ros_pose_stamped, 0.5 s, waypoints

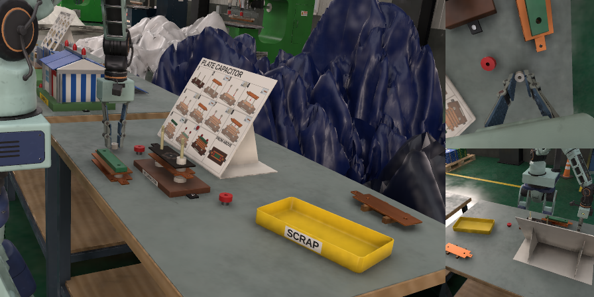R 392 418 31, 0 0 -100, -100 1 0, 23. Base. Camera -79 -934 457, 51 81 -29, 86 -51 9
pose: {position: {x: 0.3917, y: 0.4178, z: 0.0306}, orientation: {x: 0.704, y: -0.711, z: 0.003, w: 0.000}}
gripper: {position: 0.0227}
base: {forward: 0.0000, left: 0.0000, turn_left: 0.000}

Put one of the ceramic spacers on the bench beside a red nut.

pose: {position: {x: 0.3918, y: 0.4178, z: 0.0220}, orientation: {x: 0.704, y: -0.710, z: 0.002, w: -0.003}}
gripper: {position: 0.0479}
base: {forward: -0.0001, left: 0.0001, turn_left: 0.000}
